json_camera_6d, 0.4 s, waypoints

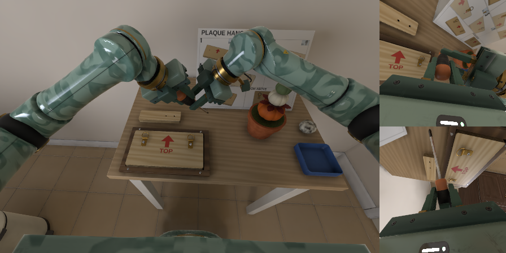R 9 -77 484, -59 43 69, 24 90 -35, 29. L -13 -84 455, 50 21 84, 84 -38 -40, 29. Base. Head 1 54. Camera 515, 0 -59 -80
{"right": {"position": [0.009, -0.077, 0.484], "rotation": [0.769, 0.041, 0.638, 0.243, 0.904, -0.352], "gripper": 0.029}, "left": {"position": [-0.013, -0.084, 0.455], "rotation": [-0.237, -0.901, 0.364, 0.836, -0.380, -0.396], "gripper": 0.029}, "base": [0.000, 0.000, 0.000], "head": [0.024, 0.935]}

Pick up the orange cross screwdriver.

{"right": {"position": [0.009, -0.078, 0.484], "rotation": [0.769, 0.042, 0.638, 0.243, 0.904, -0.352], "gripper": 0.056}, "left": {"position": [-0.013, -0.083, 0.455], "rotation": [-0.236, -0.901, 0.365, 0.836, -0.379, -0.396], "gripper": 0.000}, "base": [0.000, 0.000, 0.000], "head": [0.024, 0.935]}
